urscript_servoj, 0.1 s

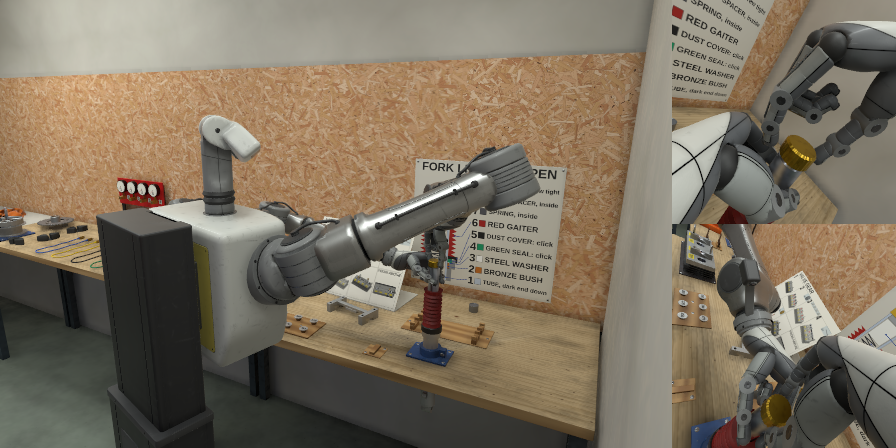R joints 108 67 -104 110 115 -35 -8, 644 -155 297, 1 -1 -100, 46 89 -1, 24, tips 14 23 134, 16 79 136, 7 47 80, -11 44 71. L joints 73 35 -80 82 -76 7 -129, 637 -172 241, -23 -88 -41, -97 25 0, 1, tips 16 -37 133, 17 -61 135, 7 -48 68, -11 -46 62. Torso joints 694. Base. Camera -460 -852 741, 69 68 -26, 70 -71 0
servoj([1.8910, 1.1679, -1.8152, 1.9266, 2.0053, -0.6095, -0.1477]) # right
rq_move(197) # right
set_thumb([0.014, 0.023, 0.134]) # right
set_index([0.016, 0.079, 0.136]) # right
set_middle([0.007, 0.047, 0.080]) # right
set_ring([-0.011, 0.044, 0.071]) # right
servoj([1.2814, 0.6060, -1.3967, 1.4398, -1.3206, 0.1163, -2.2438]) # left
rq_move(252) # left
set_thumb([0.016, -0.037, 0.133]) # left
set_index([0.017, -0.061, 0.135]) # left
set_middle([0.007, -0.048, 0.068]) # left
set_ring([-0.011, -0.046, 0.062]) # left
set_torso([0.694])
set_base([0.000, 0.000, 0.0000])

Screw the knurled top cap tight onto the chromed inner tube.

servoj([1.7112, 1.1114, -1.5353, 1.7189, 2.2812, -0.9387, -0.7354]) # right
rq_move(198) # right
set_index([0.016, 0.078, 0.136]) # right
set_ring([-0.011, 0.044, 0.070]) # right
servoj([1.2799, 0.6069, -1.3961, 1.4409, -1.3209, 0.1152, -2.2447]) # left
rq_move(255) # left
set_thumb([0.016, -0.040, 0.132]) # left
set_index([0.018, -0.056, 0.133]) # left
set_middle([0.006, -0.048, 0.070]) # left
set_base([0.000, 0.000, -0.0002])
